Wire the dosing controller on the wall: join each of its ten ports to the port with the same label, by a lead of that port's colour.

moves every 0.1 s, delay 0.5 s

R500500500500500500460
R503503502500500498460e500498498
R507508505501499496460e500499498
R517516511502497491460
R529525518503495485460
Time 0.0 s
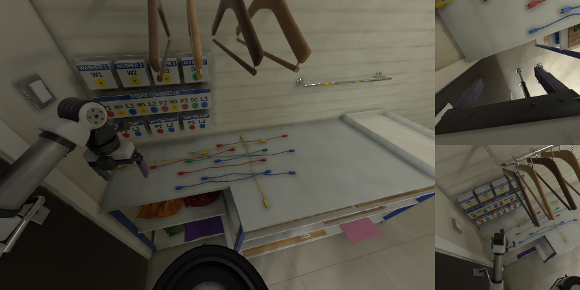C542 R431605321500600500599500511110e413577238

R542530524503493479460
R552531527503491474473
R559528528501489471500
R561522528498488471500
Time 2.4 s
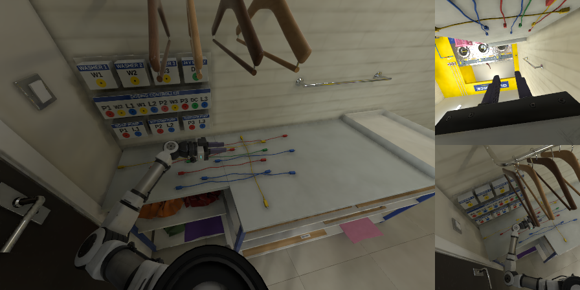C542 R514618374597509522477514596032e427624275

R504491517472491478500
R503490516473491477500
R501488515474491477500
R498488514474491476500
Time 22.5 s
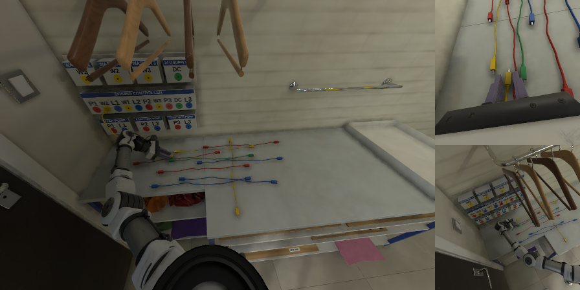C542 R438655393568571520527500404023e434613298

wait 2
R499501501500501500492
hold
R500501500
hold
R500501500500500501493
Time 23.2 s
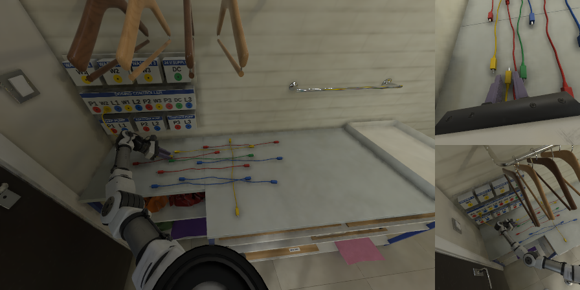C542 R437655393568571520527500404023e434613298

hold
hold
hold
R500498500500500500495
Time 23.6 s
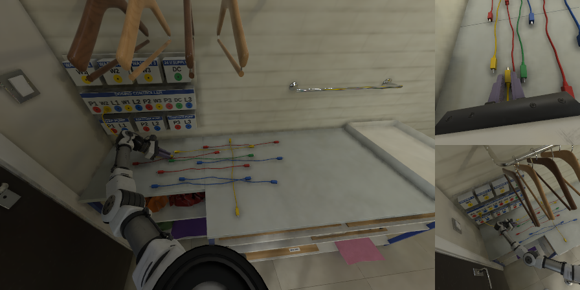C542 R437655393568570519527500404015e435612299

R500491499e496495496
R500479496500499500500e490493489
R499465491501497500500
R494453489502491501500
R485443491505484501500
R479439494507477502500e477495459
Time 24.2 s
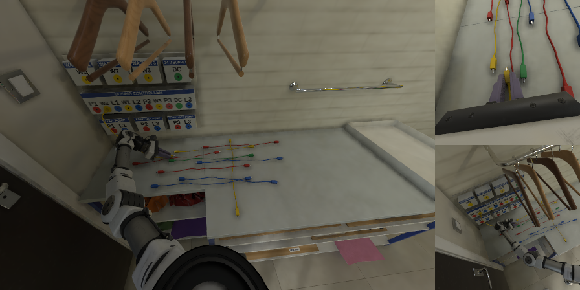C542 R437655392568571519527500404012e434612299

R475439496508473504500e479492459
R475439497507471505500e482487463
R474440497507470505500e485484469
R473441496506470506500e487479473
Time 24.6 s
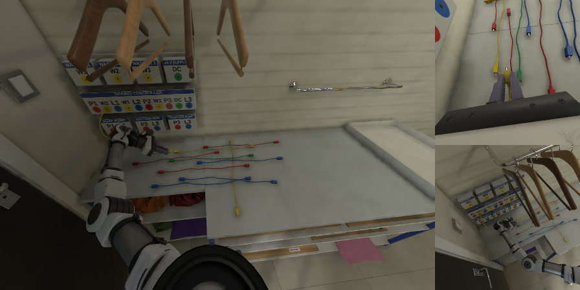C542 R436642390566571524533502406012e428610291

R472441496506470507500e489473479
R472440495505470508500e491466485
R472440495504470509500e493458490
R471440495503470509500e495453496
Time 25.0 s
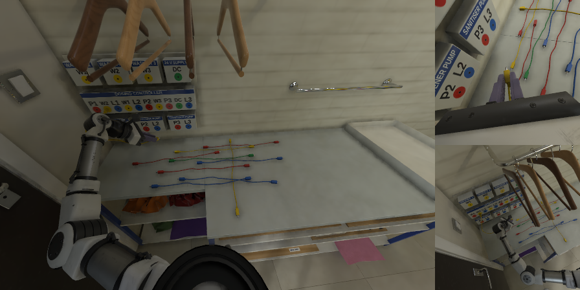C542 R428620388550571550560512421012e420607274

R471440496502471509500e500448502
R473443504501474508500e506448514
R477451520500480506500e513454529
R483465536500487504500e519463543
